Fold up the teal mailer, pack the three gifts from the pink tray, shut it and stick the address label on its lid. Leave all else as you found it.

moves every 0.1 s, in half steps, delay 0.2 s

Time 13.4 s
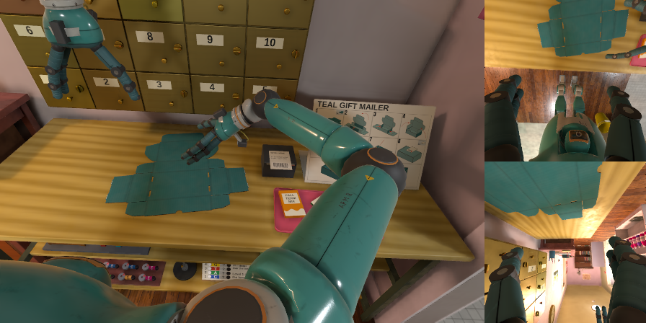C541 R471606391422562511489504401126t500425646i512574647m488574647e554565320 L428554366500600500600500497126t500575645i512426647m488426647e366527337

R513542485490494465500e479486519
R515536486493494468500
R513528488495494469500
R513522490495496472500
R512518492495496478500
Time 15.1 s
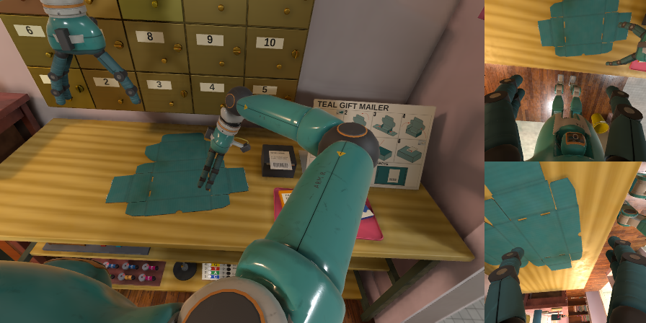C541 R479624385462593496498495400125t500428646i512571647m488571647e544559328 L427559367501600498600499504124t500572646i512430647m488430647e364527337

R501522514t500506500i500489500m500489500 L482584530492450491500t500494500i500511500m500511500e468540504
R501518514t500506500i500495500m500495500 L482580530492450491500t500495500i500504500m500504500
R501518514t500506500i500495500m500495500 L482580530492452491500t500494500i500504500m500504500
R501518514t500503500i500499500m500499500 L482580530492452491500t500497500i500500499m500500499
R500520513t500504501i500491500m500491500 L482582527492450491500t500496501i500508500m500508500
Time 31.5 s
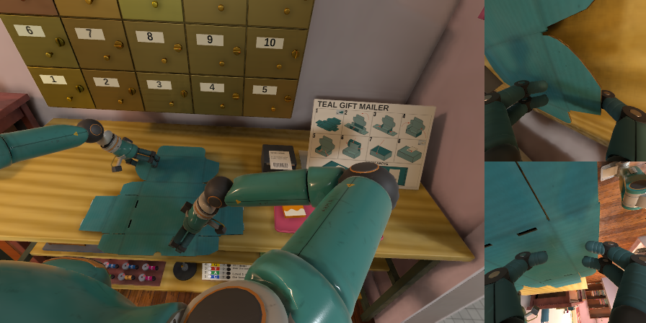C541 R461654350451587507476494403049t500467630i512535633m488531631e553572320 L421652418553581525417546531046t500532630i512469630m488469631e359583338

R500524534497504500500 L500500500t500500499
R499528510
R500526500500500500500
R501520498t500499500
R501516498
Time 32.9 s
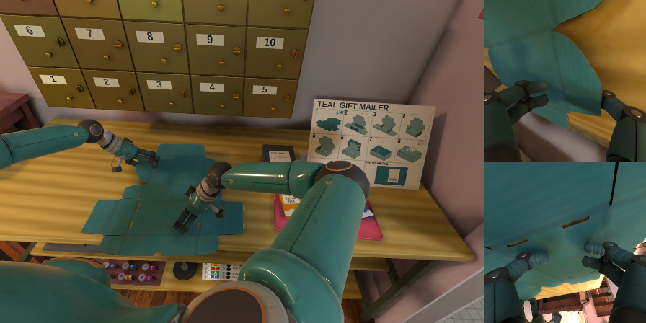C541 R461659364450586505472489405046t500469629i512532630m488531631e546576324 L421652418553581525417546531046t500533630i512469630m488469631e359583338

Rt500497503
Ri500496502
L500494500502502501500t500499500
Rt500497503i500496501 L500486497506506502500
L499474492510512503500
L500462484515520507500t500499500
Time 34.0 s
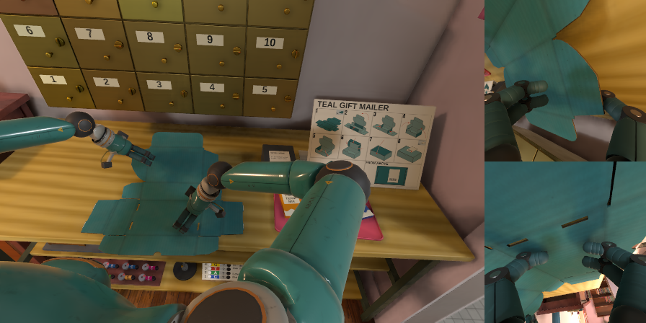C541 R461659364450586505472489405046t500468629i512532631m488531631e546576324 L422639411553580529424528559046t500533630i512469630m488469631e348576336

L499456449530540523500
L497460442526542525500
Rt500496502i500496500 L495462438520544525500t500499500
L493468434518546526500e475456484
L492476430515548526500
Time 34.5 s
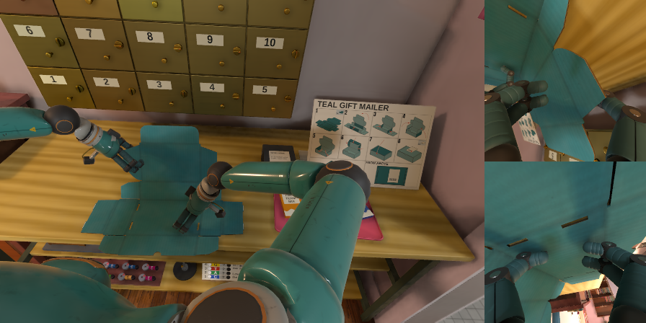C541 R461659364450586505472489405046t500468630i512532631m488531631e546576324 L421627397547582533451493587046t500532631i512469630m488469631e337564332

L494482437512542520500
L495492451508532515500
L499502489502508504500
L507508538492478491500
L511516570486458480500
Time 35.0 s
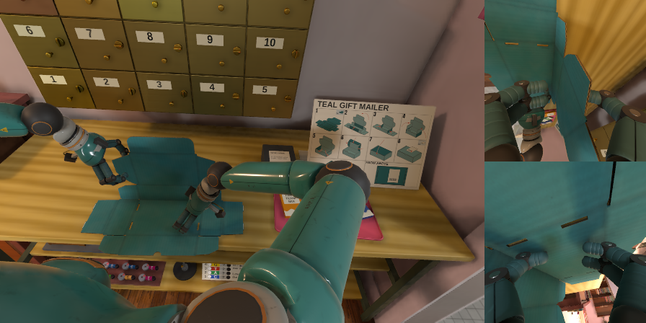C541 R461659364450586505472489405046t500468629i512531630m488531631e546576324 L419622381542586527487476596046t500533631i512469630m488469631e331556328

L512522579482452474500
L510528577481452473500t500499500
Rt500497503 L510532574478454473500e534532521
R503506500 L508536567475456476500
R503492500 L506536561476462479500
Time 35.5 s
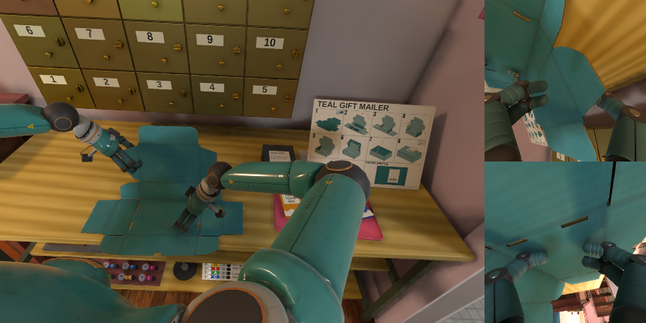C541 R461659364450586505472489405046t500468629i512531630m488531631e546576324 L422627399548582531449497586046t500532631i512469630m488469631e337563332

R520480501498498499500t500498502 L503528542480472483500
R549474505500494497500i500502500 L502512520
R576480507500490497500t500502498i500503500 Lt500500499
R593492508500488494500
R602500511500488494500
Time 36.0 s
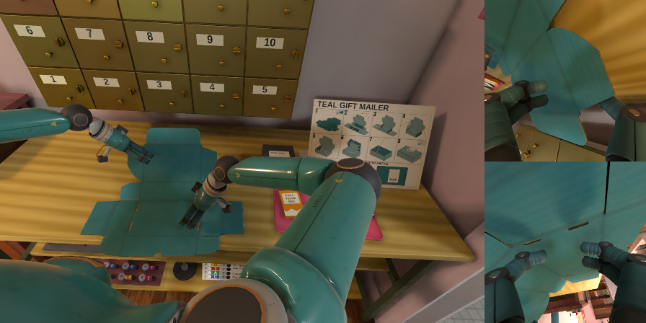C541 R468655365452587503475490404047t500466632i512529631m488531631e549573323 L423633410552580530431518570045t500532631i512469630m488469631e346570336

R603502512500488494500
R584514509500490494500
R549530505500492497500
R520536501e495512503
R504530501e492508506
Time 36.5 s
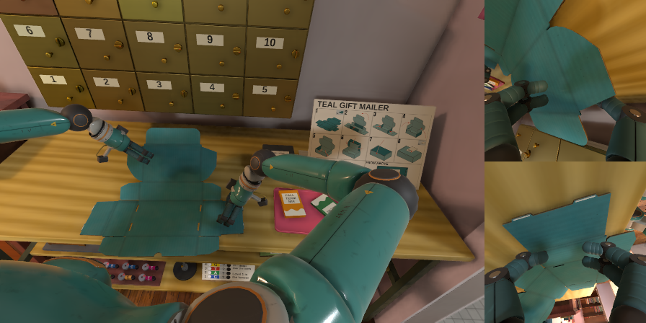C541 R493656367456590498484490402046t500468630i512531631m488531631e559572314 L423633410552580531431518570045t500532630i512469630m488469631e345570336

R500520500e495508503
Lt500500499
hold
R501518498498500499500t500498502
Ri500498502
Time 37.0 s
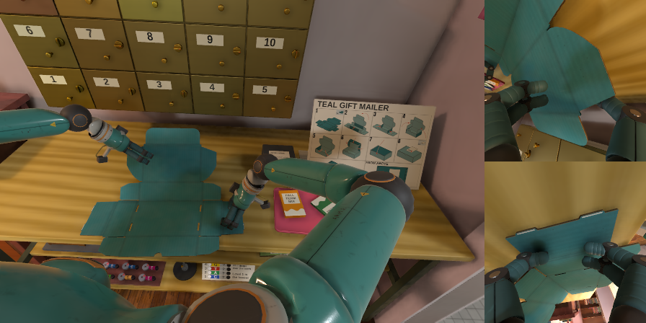C541 R494659368456590498485491402045t500469628i512532629m488531631e558573315 L423633410552580531431518570046t500532630i512469630m488469631e346570336

Rt500497503 L501496496503504503500
Ri500497503 L500488484509510508500
Rt500496503 L498478469517520514500
L495468454523532520500
Ri500497503 L491466443523540522500
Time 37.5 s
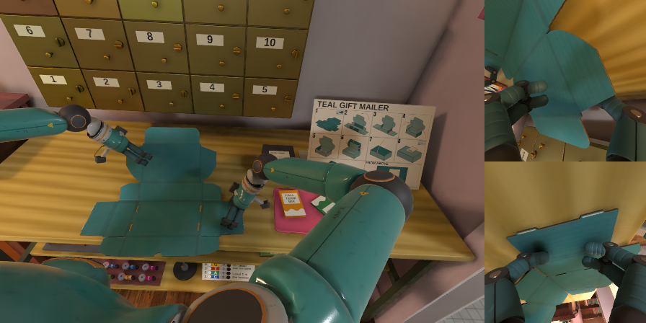C541 R494659368456590498485491402045t500469628i512533629m488531631e558573315 L423632407550580532434511575046t500532629i512469630m488469631e344569336

Rt500496503i500497503 L492470435520542523500
R501518498t500495503 L492474433517544523500
Ri500496503 L490478431516546524500
L490486428513546525500t500500501
L490492428512546523500
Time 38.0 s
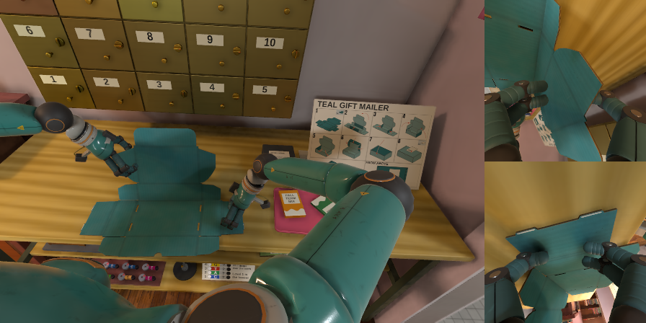C541 R494659368456590498485490402045t500469629i512532630m488531631e558573315 L420623390545584530468483593046t500532629i512469630m488469631e335559330

L491498424507536519500t500499500e482476484
Rt500495504 L495504420498520514500e483478486
L501510416491508508500e491490489
Rt500495503 L502518418486504504500t500498499e492498491
L503528423486502501500
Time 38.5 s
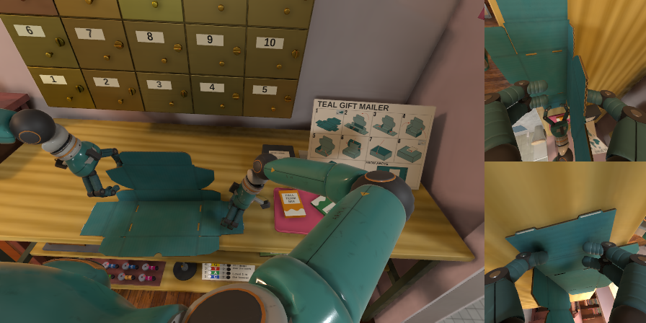C541 R494659368456590498486490402046t500468630i512531631m488531631e558573315 L418622368538590523502475597047t500533630i512469630m488469631e329553326

L502534433486502501500t500498499
Ri500498502 L501536443489502501500
L502536452489502501500t500498499
L501532462490502499500
L501526474493500499500
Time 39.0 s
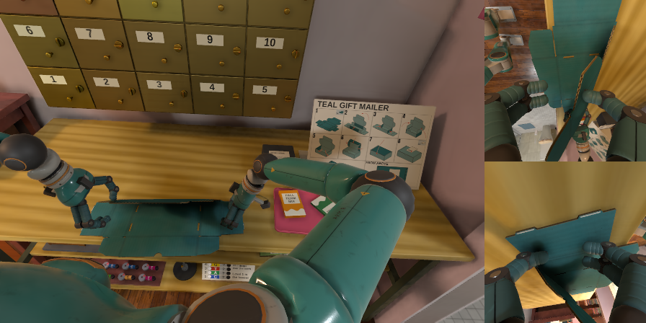C541 R494659368456590498486490402046t500468630i512531631m488531631e558573315 L418630349537592512504485599046t500533630i512469630m488469631e327555324

L500516487
Rt500494503
Rt500494503
Rt500494502 Lt500499500
hold
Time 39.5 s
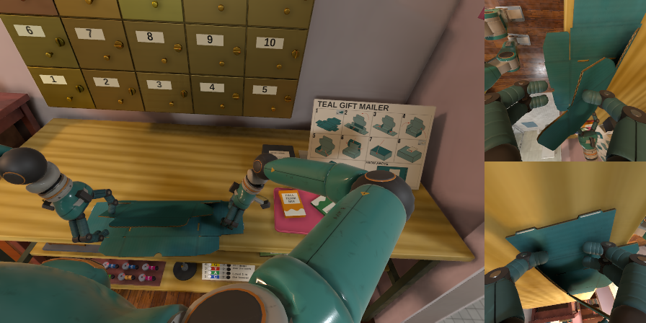C541 R494659368456590498486491402046t500468630i512531631m488531631e558573315 L418635343537592508504489599046t500532629i512469630m488469631e326558323

L502496510
L502484523503500500500t500499501
Ri500499502 L500470540507500501500e503476503
L499460560511498502500t500500501e505472504
L501460572513496500500e505478504
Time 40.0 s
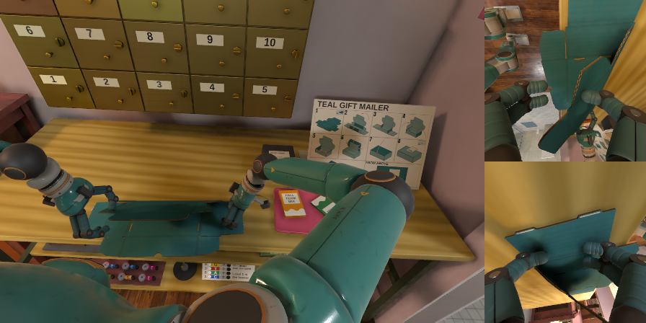C541 R494659368456590498486490402046t500468629i512531631m488531631e558573315 L418632346537592510505488599045t500531629i512469630m488469631e327558323

L500466579514498499500t500501501e509486505
L501474582513498498500e509492508
L499482584511498496500
Ri500499502 L501492585507490492500
Rt500495502 L505496586500476484500
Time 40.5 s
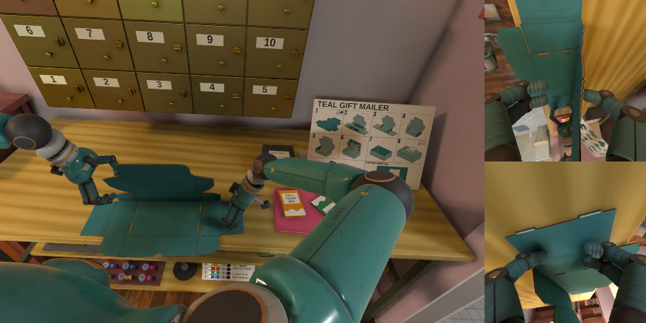C541 R494659368456590498485490402046t500468629i512531630m488531631e558573315 L418623366538590521502476597046t500532631i512469630m488469631e329552325

L511506583493466481500t500500499
Rt500496502 L510512580488458480500
Ri500500502 L510514569488460480500e523518517
L508514552490468484500
L505510534495480490500
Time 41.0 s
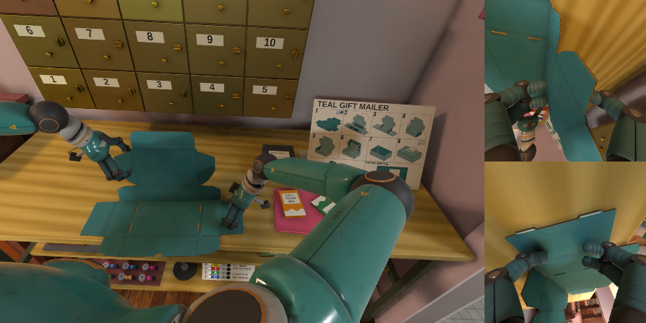C541 R494659368456590498486490402046t500468629i512531630m488531631e558573315 L420623388544585529472483594046t500532630i512469630m488469631e333557329

hold
Rt500497503
L502502501500500500500
hold
Ri500499503 L489500504
L468500504
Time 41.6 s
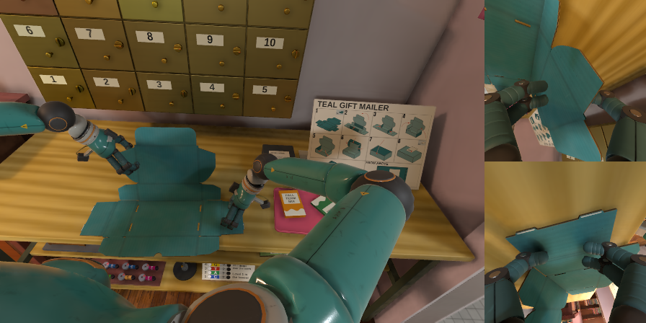C541 R494659368456590498485491402046t500468629i512532630m488531631e558573315 L421624394546583531460488591046t500532630i512469630m488469631e336560331

Ri500498503 L447498494
L434498475
L449498449
Rt500497502 L481500421497498500500
R495502493503498500500 L512508415492486503500
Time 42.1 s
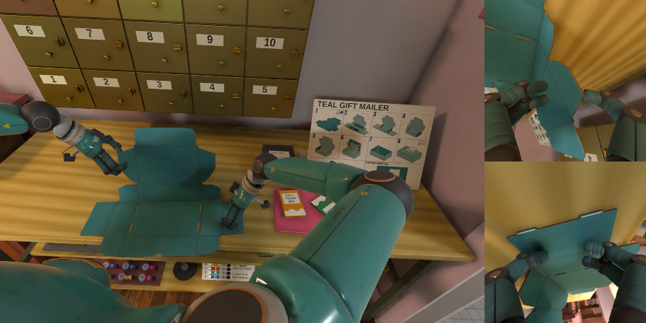C541 R494659368456590498485491402046t500469629i512532630m488531631e558573315 L411624391546583531460488591046t500532630i512469630m488469631e329558325

R487470484507492498500 L536520433484470507500
R471456470517482496500 L548528459479460509500e543506542
R455470454529472491500t500501499i500500499 L549530479477454509500e561510555
R443494441535466490500i500501498 L549532489475452510500
R440500438536464492500t500502499 L548532496475452510500
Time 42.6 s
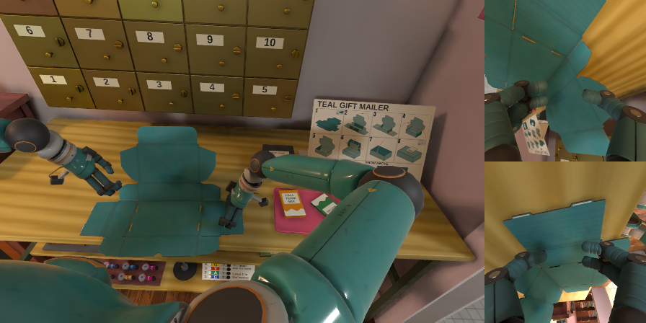C541 R491654365458591501492497400048t500466631i512530633m488531631e560568313 L414627374536588531443494582046t500532630i512469630m488469631e327557324

R441502436536462492500t500501499 L548536499475454510500
R441500439538462490500 L549538498475454510500
R441502439536462489500 L551548499478456510500
R441502439536464489500 L551562505479458509500e590536530
R446510446533466492500 L543576508484468507500
